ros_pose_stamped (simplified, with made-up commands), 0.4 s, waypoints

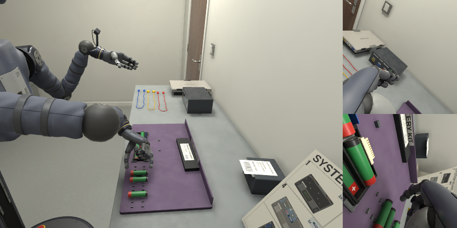R 491 -110 52, -11 -70 -71, 99 -16 0, 50, tips 15 3 124, 15 91 125, 7 44 74, -10 40 66, -21 39 60. L 482 341 327, 60 -69 -41, -73 -68 8, 96, tips 15 12 123, 21 -106 124, 4 -106 125, -13 -107 122, -28 -104 102. Camera 459 -713 566, 22 87 -44, 97 -22 4
right_pose: {position: {x: 0.4911, y: -0.1096, z: 0.0525}, orientation: {x: 0.704, y: 0.599, z: -0.290, w: 0.250}}
right_gripper: {position: 0.0498}
right_thumb: {thumb_x: 0.0146, thumb_y: 0.0028, thumb_z: 0.1245}
right_index: {index_x: 0.0154, index_y: 0.0912, index_z: 0.1251}
right_middle: {middle_x: 0.0066, middle_y: 0.0439, middle_z: 0.0737}
right_ring: {ring_x: -0.0097, ring_y: 0.0400, ring_z: 0.0659}
right_little: {little_x: -0.0213, little_y: 0.0387, little_z: 0.0597}
left_pose: {position: {x: 0.4822, y: 0.3405, z: 0.3271}, orientation: {x: 0.778, y: -0.314, z: 0.486, w: 0.245}}
left_gripper: {position: 0.0960}
left_thumb: {thumb_x: 0.0150, thumb_y: 0.0120, thumb_z: 0.1231}
left_index: {index_x: 0.0211, index_y: -0.1057, index_z: 0.1242}
left_middle: {middle_x: 0.0040, middle_y: -0.1062, middle_z: 0.1253}
left_ring: {ring_x: -0.0126, ring_y: -0.1069, ring_z: 0.1215}
left_little: {little_x: -0.0281, little_y: -0.1044, little_z: 0.1022}

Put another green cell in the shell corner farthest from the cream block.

right_pose: {position: {x: 0.4922, y: -0.1118, z: 0.0289}, orientation: {x: 0.695, y: 0.608, z: -0.286, w: 0.253}}
right_gripper: {position: 0.0259}
right_thumb: {thumb_x: 0.0146, thumb_y: 0.0124, thumb_z: 0.1245}
right_index: {index_x: 0.0149, index_y: 0.0825, index_z: 0.1251}
right_middle: {middle_x: 0.0067, middle_y: 0.0440, middle_z: 0.0738}
right_ring: {ring_x: -0.0097, ring_y: 0.0399, ring_z: 0.0657}
right_little: {little_x: -0.0210, little_y: 0.0391, little_z: 0.0594}
left_pose: {position: {x: 0.4822, y: 0.3402, z: 0.3271}, orientation: {x: 0.778, y: -0.315, z: 0.486, w: 0.245}}
